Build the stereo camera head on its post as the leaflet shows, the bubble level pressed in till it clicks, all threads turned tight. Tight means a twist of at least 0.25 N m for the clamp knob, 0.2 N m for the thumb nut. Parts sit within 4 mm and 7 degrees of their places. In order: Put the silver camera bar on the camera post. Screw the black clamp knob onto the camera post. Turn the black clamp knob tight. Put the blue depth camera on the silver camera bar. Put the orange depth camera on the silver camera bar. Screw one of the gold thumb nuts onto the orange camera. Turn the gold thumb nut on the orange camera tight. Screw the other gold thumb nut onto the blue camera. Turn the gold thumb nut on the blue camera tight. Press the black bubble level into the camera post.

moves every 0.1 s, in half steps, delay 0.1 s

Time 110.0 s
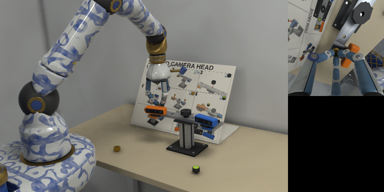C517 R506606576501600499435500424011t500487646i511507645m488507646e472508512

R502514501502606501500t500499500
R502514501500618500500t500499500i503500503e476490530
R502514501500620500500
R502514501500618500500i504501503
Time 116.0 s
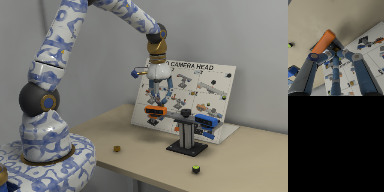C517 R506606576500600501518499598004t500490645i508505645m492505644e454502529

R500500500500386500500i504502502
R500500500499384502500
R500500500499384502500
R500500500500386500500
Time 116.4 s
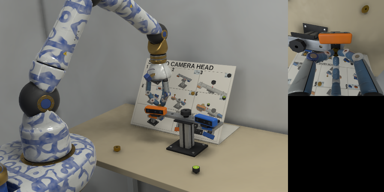C517 R506607576499600500437499578012t500486646i512507647m488507647e457502526

R500500500500386500500
R500500500500384500500
R500500500500384500500
R498500499500386500500
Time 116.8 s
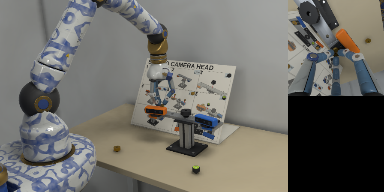C517 R506606576499600500400499504012t500486646i512507647m488507647e461503523

R500502500500386500500
R500502500500390500500
R501502498499412502500e526512474
R501504498499438502500e541520462
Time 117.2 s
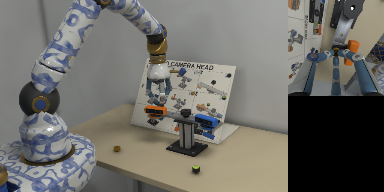C517 R506607576500600499429499430012t500486646i511507646m488507647e465504519

R503510499500468500500e538520467
R500516500500496500500e526516481
R499516502500526500500i503499501e513510494
R501514503502554501500i503500502
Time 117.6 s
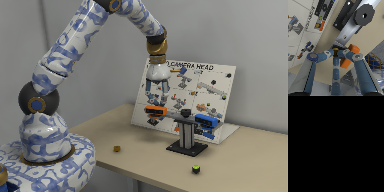C517 R506607576500600499442499419011t500486646i511507645m488507646e471508513

R502514501502584501500
R502514501500606500500t500501500i502500501m501498499
R502514501500616500500t500504498i497498499m505496497
R502514501501618498500t500507497i493496497m509494495
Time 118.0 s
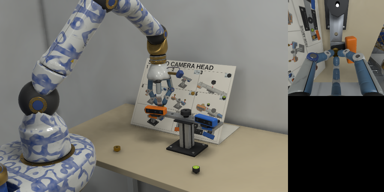C517 R506607576499600499405499469011t500486646i511507645m489508646e469506515

R500512500501618498500i492495496m510493494
R500512500500618500500t500507497
R499510497502618501500
R498510496502618501500
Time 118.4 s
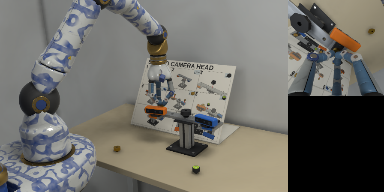C517 R507607576500600500414500551004t500488645i504502641m492510645e464504519

R497510498499620502500
R496510500499618502500
R496510500502618501500
R496510500502618501500
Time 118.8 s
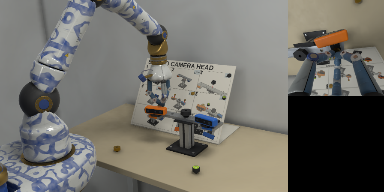C517 R507607576500600501482499598004t500488645i504502641m492510645e460503523

R496510502502618501500
R496510502502618501500
R495510504502618501500
R497510505502618501500
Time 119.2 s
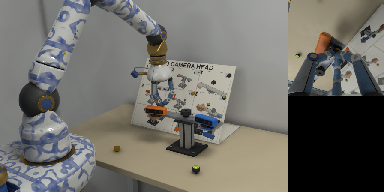C517 R507608576501600501554499584004t500488645i504502641m492510645e456502527

R498510506502618501500
R498510506500618500500
R498510506501618498500
R498508506501618498500
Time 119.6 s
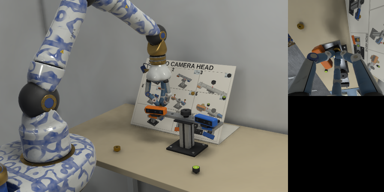C517 R506608575500600500599500514004t500488645i504502641m491510645e453502531

R501508506503618499500
R501508506501618498500
R502508504501618498500t500505498m507491496
R502508504501618498500i500500501
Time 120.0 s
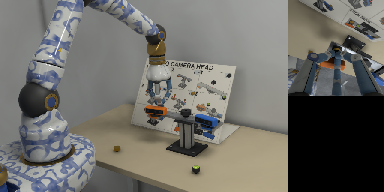C517 R506608576500600499568499427003t500489645i504502641m491510645e449503535

R502508504501618498500
R503508502501618498500t500504498i501500500m505491496
R503508502501618498500t500503499i501501501m504492497
R503508502500618500500t500502499i502502501m503493497
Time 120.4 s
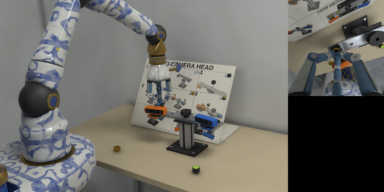C517 R506608576500600500490500401004t500489645i505502642m492510645e446504540

R502508501500618500500i502502501m503493498
R502508501498614499500i502501501
R501508498498592499500t500503499i501500500e476520541
R502508501500566500500t500505498i498498499m505492496e471524545
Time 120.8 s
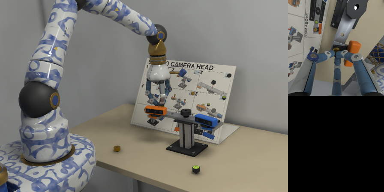C517 R506608576499600499420499439006t500488645i507504643m492510645e443506545

R502508501500536500500m506492496e482518531
hold
R501506498498504499500
hold
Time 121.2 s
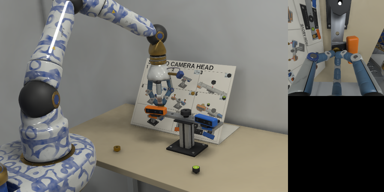C517 R506608576499600500409499458004t500488645i505502642m492510645e439509551

hold
R501500498i500501500m505493497
R501494498500498500500t500502499i502502501m502495498
R501494498500480500500t500499501i506504503m498497500e493504507
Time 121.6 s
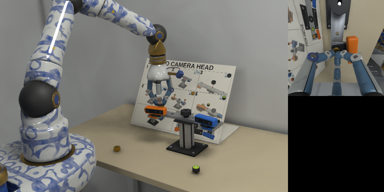C517 R506608576500600499409499458004t500488645i505503642m492509645e438509551

R501496498500454500500t500497501i508505504m495499501
R500498500500424500500t500496501m495500501
R501498498500402500500t500497501m496501501
R500500500500392500500
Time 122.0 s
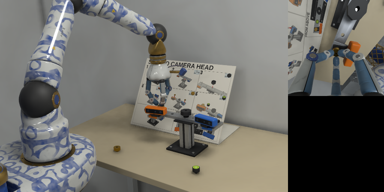C517 R506607576500600499435499424014t500485646i513507646m487508646e439508550

R499500502498390499500
R500500500498388499500
R500500500500390500500
R501500498499390502500
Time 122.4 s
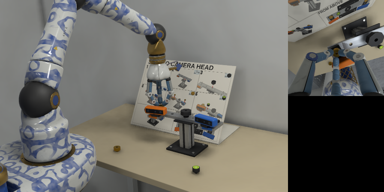C517 R506607576501600499512499401016t500484647i513508646m486508647e442505544

R500500500499390502500
R500500500500388500500
R500500500500388500500
R501500498499390502500
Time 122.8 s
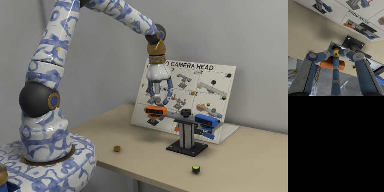C517 R506607576501600499575499433016t500484647i513508647m486508647e446503539

R500500500499390502500
R500500500500390500500
R501500498500390500500t500502500i499499500m502499500
R501500498499388502500t500504498i496497498m504498498
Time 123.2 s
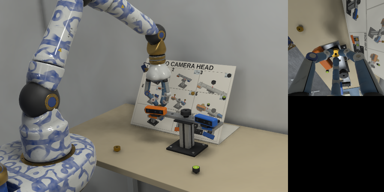C517 R506607576501600501598499519016t500484647i513508647m486508647e449502535

R500500500499388502500t500502500i499499500m502499500
R500500500499390502500t500502499i497498499m503498499
R498500499500390500500t500505498i494496497m507496497
R500500500500388500500t500499500i500500501m501500500
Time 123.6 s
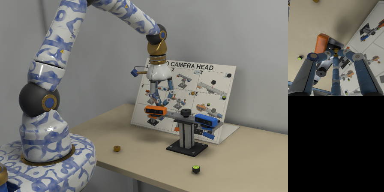C517 R506607576500600501552499585011t500487646i512507646m487507646e453502531

R498500499499388502500t500498501
R500502500499388502500i501500500
R500502500500390500500
R500500500500390500500
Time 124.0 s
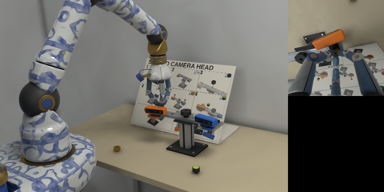C517 R506607576499600501472499596012t500486646i512507647m488507647e456502528

R500500500499388502500
R500500500499388502500m501501500
R500500500500388500500
R500502500500390500500
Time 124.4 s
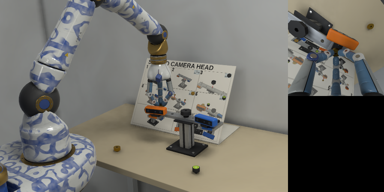C517 R506607576499600500410499544012t500486646i512507646m488507647e460503524

R501502498500390500500
R501500498500388500500
R500502500500392500500i500499500
R500502500500412500500
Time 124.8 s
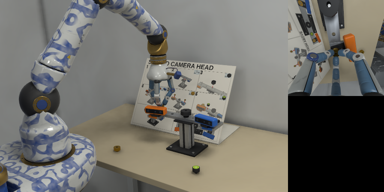C517 R506607576499600499407499464013t500486646i513507647m488507647e463504521

R500504500500438500500m500501500
R500512500500466500500i499499500
R500520500500492500500
R502522501500522500500i499498500m501502501
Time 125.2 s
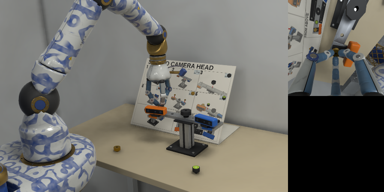C517 R506607576500600499428500431013t500486646i512508646m487506646e466505518

R502520501500550500500
R502520501500578500500t500501500
R503520499500600500500
R503520499502612501500
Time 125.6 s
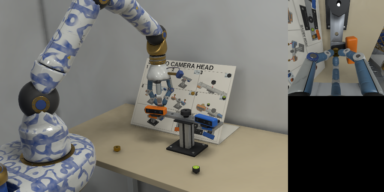C517 R506607576500600499409500458013t500486646i513507646m488506646e464504520

R503520499502614501500i498499501m500502502
R501520498500616500500
R500520500500616500500i497499501m500503502
R500520500500614500500
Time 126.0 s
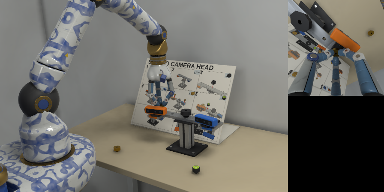C517 R506607576500600501412499547012t500486646i513507646m488506646e460503523

R500520500499614502500
R500520500499614502500
R501520498500614500500
R500520500500616500500
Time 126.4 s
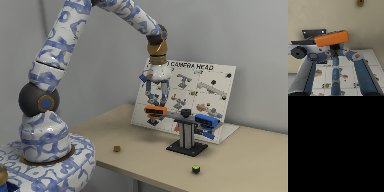C517 R506607576500600501464499593012t500486646i513506647m488506646e457503527

R500520500499616502500t500500501
R500520500499614502500i497501501m501504502
R498520499500614500500
R498522499500616500500m501504501
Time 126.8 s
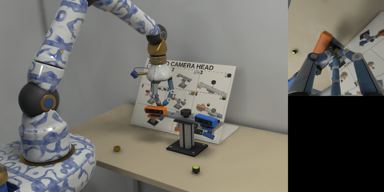C517 R506607576500600501544499590012t500487647i512506647m488507647e454502531

R499522502500616500500
R499522502499614502500
R499522502501614503500i498501500
R499522502502614501500t500498500
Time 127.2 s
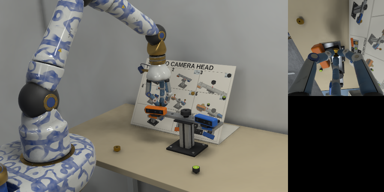C517 R506608576501600501598499518011t500487647i512507647m487507647e450503534

R499520502500614500500
R499520502499614502500
R499520502499614502500t500497501i498501500m502503501
R499520502500614500500m502502501
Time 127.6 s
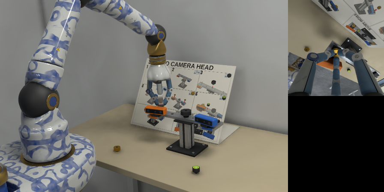C517 R506608576501600500580499440012t500487646i512506647m488509647e447503539

R498520503502614501500i498502500
R498520503502614501500i497503500m501500501e483518537
R499520502502616501500
R498520503500614500500i496504500m500498501
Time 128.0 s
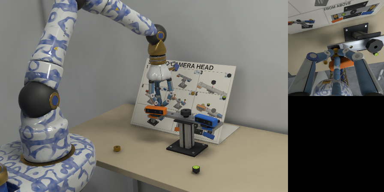C517 R506608576500600499510499400014t500485647i513506647m489510646e443505544

R501520503500614500500
R500518504500614500500t500501500m499498501
R500518504503610499500i496504500m499498501
R501518503503592499500
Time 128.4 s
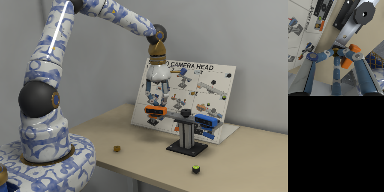C517 R506608576500600499433499425013t500485647i513506646m489509646e439509550

R501518503500568500500t500501500i496505500m498497501e488522530
R500518504500538500500t500502500m498497501e489518524
Rm498496501
R500518504500504500500
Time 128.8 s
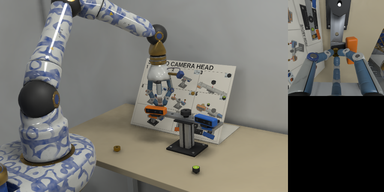C517 R506608576499600499410499457013t500485647i513506646m489509646e436511555

Rt500502499m497496501
R501516503i496506501m497495502
R499504502i495506501
R498494503500498500500t500499499i498507501m494496502e492500505
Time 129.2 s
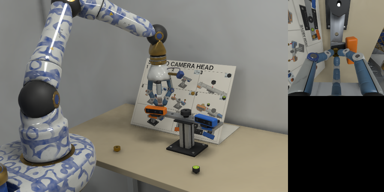C517 R506608576499600499409499458012t500486647i512507646m489509646e436512555

R501494503500478500500t500493499i505507500m488500501e494498501
R502496501501454498500t500492500i507504500m492504500
R501498498500424500500i508499500m497505499
R500498500500400500500i505496500m501504499
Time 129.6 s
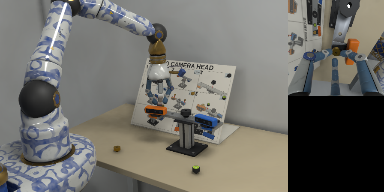C517 R506607576500600499422499437026t500479646i515515647m480508648e436511554

R502500501500388500500
R500500500500386500500
R500500500500386500500
R500500500500388500500
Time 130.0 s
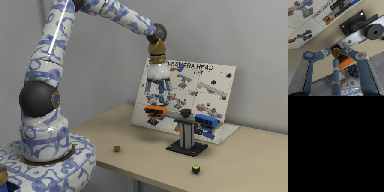C517 R506607576500600499483499401027t500478646i518511647m481511647e440507548

R500500500500388500500
R500500500500388500500
R499500497500386500500
R501500498500388500500
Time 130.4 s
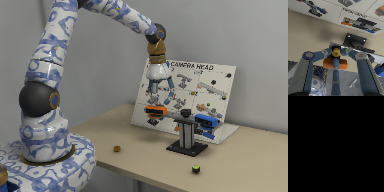C517 R506607576501600500570499428027t500478646i518511647m482510646e443504543

R500500500500388500500
R500500500499386502500
R500500500499386502500
R501502498500386500500
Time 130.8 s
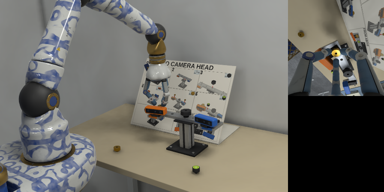C517 R506607576501600500600499505027t500478646i518511647m482511647e447503538

R500502500500388500500
R500500500499388502500
R500500500499388502500
R501500498500386500500
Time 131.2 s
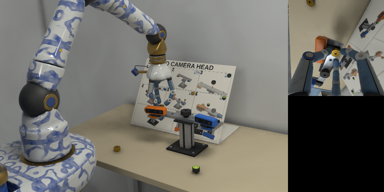C517 R506607576500600501563499577027t500478646i518511647m482511647e451502533

R500500500500386500500
R500500500499388502500
R500500500499388502500
R500500500500392500500
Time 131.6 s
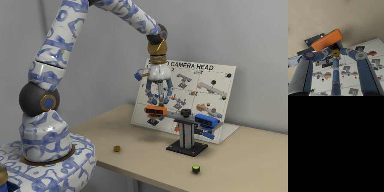C517 R506607576499600500484499599027t500478646i518511647m482511647e454502530

R500500500500410500500
R500500500500436500500
R500500500500466500500
R500500500500488500500
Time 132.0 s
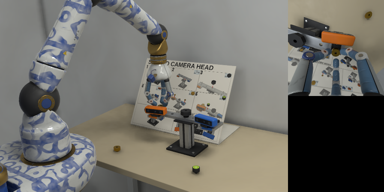C517 R506607576499600500432499573027t500478646i518511647m482511647e457502527

hold
hold
R499502497
R499504497501500498500
R501508498
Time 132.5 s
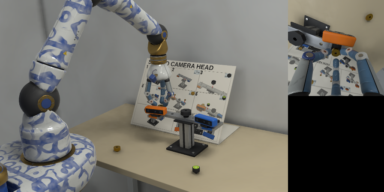C517 R506607576499600500430499571027t500478646i518511647m482511647e457502527

R501510498t500502500i497498500m502498500
Rt500505500i495497500m504497500
hold
Rt500505500i500500499m501500500
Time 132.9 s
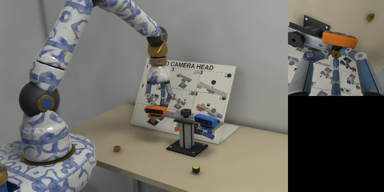C517 R506609576500600501430499571023t500480646i517510647m483510647e458503527

Rt500504498i493496496m507497497
Rt500513493i481489489m518490489
Rt500520488i472484481m527484481
Rt500515492i477487486m522487486
Rt500507497i485492492m515492492
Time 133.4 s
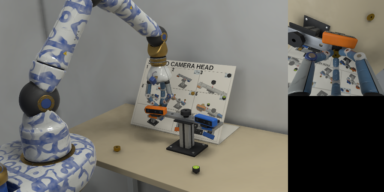C517 R506608576500600501430499571011t500488644i512506645m487507645e457502527

Rt500509496i484492491m516491491
Rt500509495i483491490m517490490
R501510498t500510495i482490489m518490489
R501514498t500511494i481490488m519489488
Rt500512493i480489487m520489487
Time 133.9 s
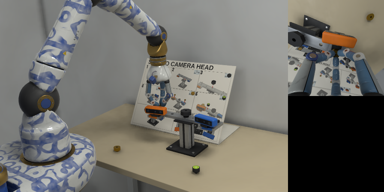C517 R506608576500600501430499571011t500488644i512506645m487507645e457502527

R501514498499502502500t500513493i479489486m521488486
R501514498499510502500t500513492i478488485m522488485
R501514498500518500500
R501514498498528499500t500515491i476487483m523487483
R501514498498538499500t500516491i475487483m524486483
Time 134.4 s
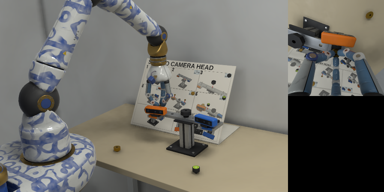C517 R506608576500600501435499576011t500488644i513506645m488507645e457503527

R501514498500542500500t500517490i474487482m525486482
R501514498500542500500i473486481m526485481
R501514498500542500500e492504516
R501514498500542500500
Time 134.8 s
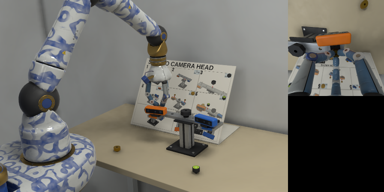C517 R506608576500600501458499591011t500488644i513505645m488507645e456502528

R499514497498534499500
R499514497498526499500
hold
R499514497499506502500
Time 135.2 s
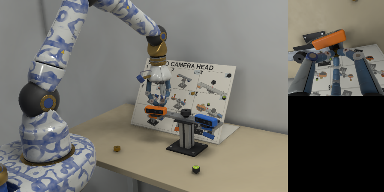C517 R506608576500600501479499598011t500487644i514504645m489508645e454503530

hold
hold
R502500501500500500500
hold
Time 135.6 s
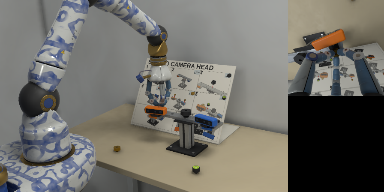C517 R506608576500600501483499599011t500487644i514504645m489508645e454503530

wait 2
Rt500518489i472487480m525485480
Rt500514492i476490485m520487485
Rt500503498i490498495m507495495
Rt500493501i502505500m495502500
Rt500491502i505507501m492503501
